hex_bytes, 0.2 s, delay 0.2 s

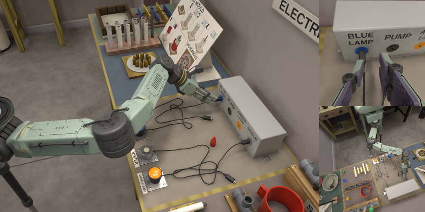R 205 760 807, 78 63 5, 13 -8 -99, 26. Base. Camera 849, 1 71 70, 100 -1 0

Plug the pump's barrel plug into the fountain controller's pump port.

72988B85E6EC7CD8F6C88800800800
